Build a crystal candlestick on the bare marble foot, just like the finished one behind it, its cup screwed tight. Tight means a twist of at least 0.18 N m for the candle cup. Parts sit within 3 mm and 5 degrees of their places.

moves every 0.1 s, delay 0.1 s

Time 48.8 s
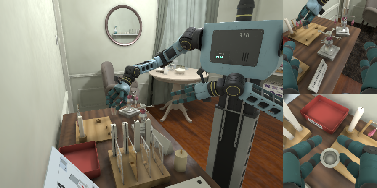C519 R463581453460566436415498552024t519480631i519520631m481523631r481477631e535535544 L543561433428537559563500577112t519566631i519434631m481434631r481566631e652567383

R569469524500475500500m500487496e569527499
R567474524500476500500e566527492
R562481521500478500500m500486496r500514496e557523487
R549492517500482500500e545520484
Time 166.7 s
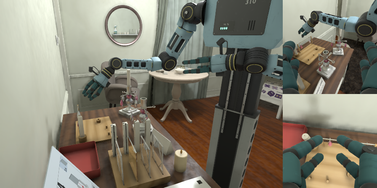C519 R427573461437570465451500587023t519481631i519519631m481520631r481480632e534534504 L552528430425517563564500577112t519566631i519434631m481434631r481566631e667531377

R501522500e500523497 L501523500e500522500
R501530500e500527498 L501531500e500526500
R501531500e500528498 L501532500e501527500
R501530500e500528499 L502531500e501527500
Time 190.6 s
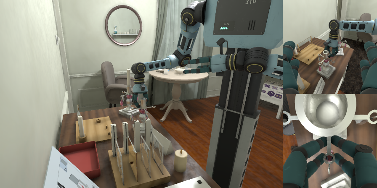C519 R496596479507597477403501474000t519495631i519508631m481512631r481487631e560531526 L552528430425517563564500577112t519566631i519434631m481434631r481566631e667531377

R501505499
R501506500
hold
R501502500
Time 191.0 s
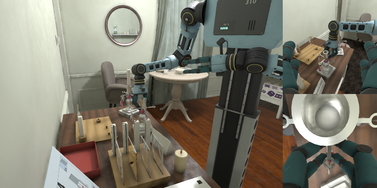C519 R496598478507597477403501474000t519495631i519508631m481512631r481487631e560531525 L552528430425517563564500577112t519566631i519434631m481434631r481566631e667531377

hold
R501500500
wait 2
R501500500
R501501500
R501502500
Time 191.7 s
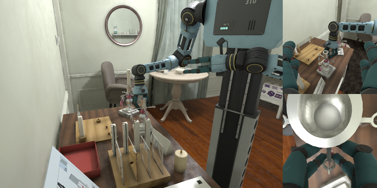C519 R496599478507597477403501474000t519495631i519508631m481512631r481487631e560531525 L552528430425517563564500577112t519566631i519434631m481434631r481566631e667531377

R501502500t500501499
R501502499t500496500i500501499m500498499r500502499
R501502499t500487501i500510500m500506500r500495500
Rt500482501i500515501m500511500r500491500
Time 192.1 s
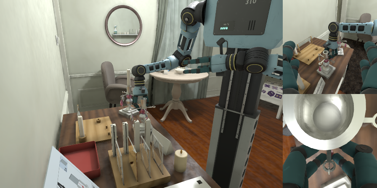C519 R496599478507597477403501474000t519493631i519509630m481512631r481487631e560531525 L552528430425517563564500577112t519566631i519434631m481434631r481566631e667531377

Rt500485500i500514501m500511500r500490500
R501500500r500493500
hold
Rt500499500i500501500m500501500
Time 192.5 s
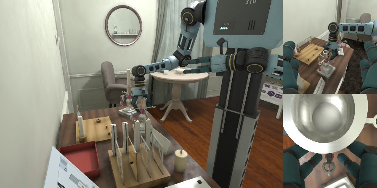C519 R497600478507597477403501474031t519476631i519523631m481523631r481477631e560532525 L552528430425517563564500577112t519566631i519434631m481434631r481566631e667531377

Rt500501500
Rt500501500
hold
R501492502
R500479505
R498464509
R496452512500501500500
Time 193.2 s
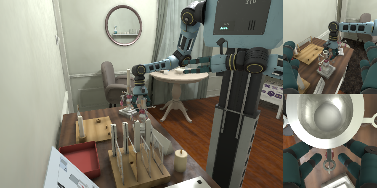C519 R496596479507597477403501474030t519477631i519523631m481523631r481477631e560531526 L552528430425517563564500577112t519566631i519434631m481434631r481566631e667531377

R488447513498506499500t500501499i500497499m500498499r500503499
R475447512495515499500t500504499i500492498m500493498r500507498
R459453510491525499500t500501500i500498500m500498500r500502500
R443460507488535501500t500503500i500494499m500495499r500505499
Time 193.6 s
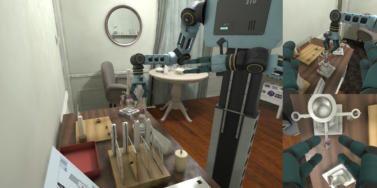C519 R493582482506596474402501480027t519478630i519521631m481521630r481479630e559529529 L552527431425517563564500576112t519566631i519434631m481434631r481566631e667531377

R431468506486543503500t500501501i500500501m500500501r500500501
R425475505485547505500t500502500i500497500m500498500r500503500
R423481505485549507500t500499501i500501501m500502501r500498501
R422486504485549509500t500500501m500500501r500499501
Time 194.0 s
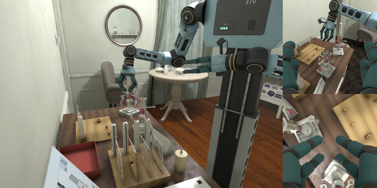C519 R472571484491592461403500523021t519481631i519518631m481519630r481482630e551532522 L552528430425518563564500577112t519566631i519434631m481434631r481566631e667531377

R422492503486550511500i500502500
R421499503487550513500t500501500
R423505502489549514500i500501500
R426510502491547514500
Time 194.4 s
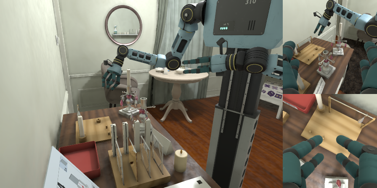C519 R446567485461583460429500570022t519480632i519519631m481519631r481481631e543535511 L552528431425518563564500577112t519566631i519434631m481434631r481566631e667531377

R435512501494541513500
R448511500496534512500
R465508500498523509500
R482504500500513506500
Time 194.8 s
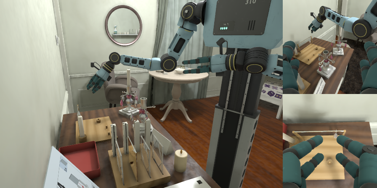C519 R421572485434572480472501596022t519481631i519519631m481519631r481481631e533535495 L552528430425518563564500577112t519566631i519434631m481434631r481566631e667531377

R493501500
hold
R501499499500501501500
hold
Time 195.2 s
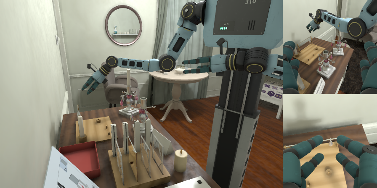C519 R417572485430570485479500598022t519481631i519519631m481519631r481481631e532534493 L552528431425517563564500577112t519566631i519434631m481434631r481566631e667531377

hold
R501503500e500504498 L501503500e500503499
R501509501e500510498 L502510500e500510499
R501518501e500519499 L502519500e500518499
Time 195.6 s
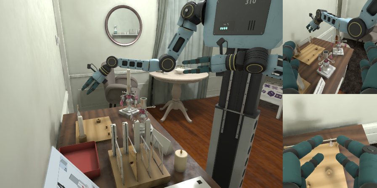C519 R417573485430570485480500598022t519481631i519519631m481519631r481481631e533535493 L552528430425517563564500577112t519566631i519434631m481434631r481566631e667531377

R501526500e500525500 L502527500e500524500
R501533500e500527500 L501534500e501527500
R501532500e500528500 L501533500e501527500
R501529500e500528500 L501530500e500527500
